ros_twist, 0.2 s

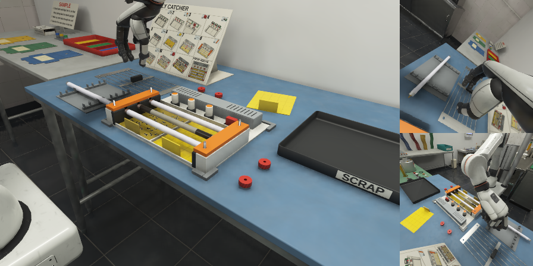R 636 286 131, 1 4 -100, 0 100 4, 52, tips 22 29 176, 34 103 178, 9 103 178, -14 57 94, -30 55 84. Base. Camera 69 -472 380, 67 55 -50, 64 -77 1

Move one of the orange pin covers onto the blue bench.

twist: {linear: {x: -0.134, y: -0.181, z: 0.000}, angular: {x: -0.01, y: 0.01, z: -0.02}}
gripper: {position: 0.052}
thumb: {thumb_x: -0.006, thumb_y: 0.004, thumb_z: 0.000}
index: {index_x: 0.000, index_y: 0.000, index_z: 0.000}
middle: {middle_x: 0.000, middle_y: 0.000, middle_z: 0.000}
ring: {ring_x: 0.000, ring_y: 0.000, ring_z: 0.000}
little: {little_x: 0.000, little_y: 0.000, little_z: 0.000}
cmd_vel: {linear: {x: 0.000, y: 0.000}, angular: {z: 0.00}}
